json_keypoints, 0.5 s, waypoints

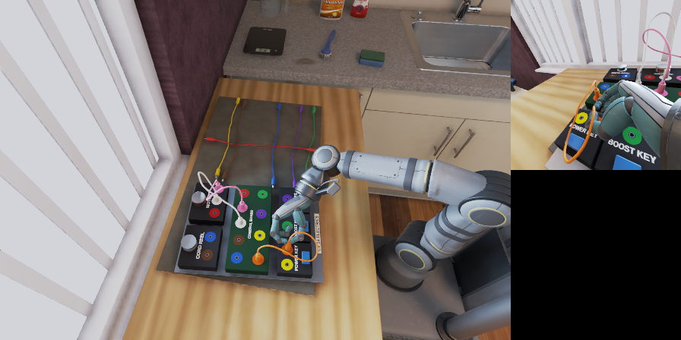R 407 89 975, -16 81 -56, 98 17 -4, 0, tips 15 30 89, 16 47 91, 5 36 62. Base. Camera 440 381 1623, 9 -61 -79, -99 -14 -1
{"arm": {"points": [426.7, -7.8, 1042.3, 397.3, 87.7, 975.1, 416.9, 91.1, 974.3], "thumb": [14.7, 30.5, 89.2], "index": [15.6, 47.0, 90.6], "middle": [5.2, 36.2, 62.3]}, "base": [0.0, 0.0, 0.000]}

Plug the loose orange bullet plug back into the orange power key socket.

{"arm": {"points": [426.4, -5.2, 1038.1, 397.0, 90.2, 970.9, 416.7, 93.6, 970.1], "thumb": [15.5, 38.2, 86.5], "index": [17.7, 38.8, 86.5], "middle": [5.3, 36.4, 58.5]}, "base": [-0.1, -0.1, 0.000]}
